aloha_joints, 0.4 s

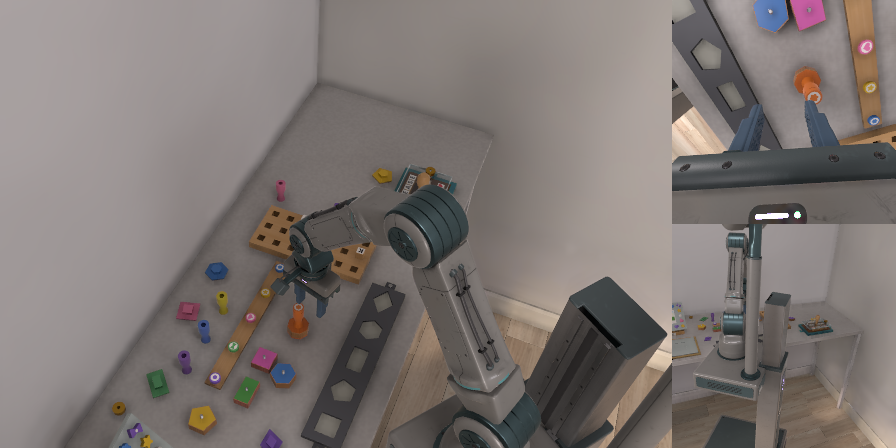R joints 73 27 -6 115 4 39 -102, 154 -440 155, 0 1 -100, 35 -94 -1, 44. Torso joints 576. Base. Camera 612 301 1413, -37 -54 -75, -85 52 5
[1.272, 0.469, -0.104, 2.004, 0.069, 0.679, -1.776, 0.40, 0.576, 0.000, 0.000, 0.000]

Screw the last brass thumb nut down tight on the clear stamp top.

[1.066, 0.550, -0.134, 1.876, 0.103, 0.731, -1.423, 0.40, 0.576, 0.000, 0.000, 0.000]
